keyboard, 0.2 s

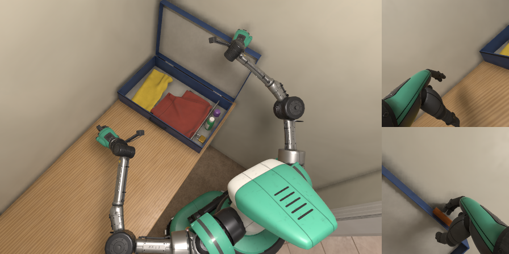R 329 787 834, 22 89 41, 35 -46 81, 52, tips 15 13 125, 24 80 125, 7 80 125, -10 40 66, -21 39 60. L -236 1040 425, -19 96 19, 70 27 -66, 96, tips 15 12 123, 24 -106 124, 6 -106 125, -10 -41 66, -21 -39 59. Base. Camera 1265, 12 89 43, 99 -14 0

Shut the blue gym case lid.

R> d5 f3 w8
